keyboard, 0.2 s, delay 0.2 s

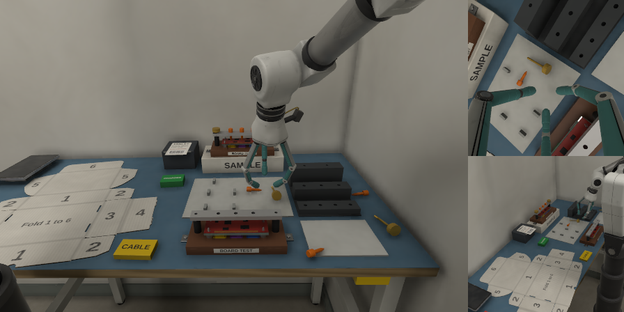R 71 340 604, 0 95 31, 2 31 -95, 42, tips 0 -27 199, 23 14 199, -24 14 199. Base. Camera 435, -2 41 91, 100 4 0

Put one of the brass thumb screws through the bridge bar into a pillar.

> d7 f6 w9 i1
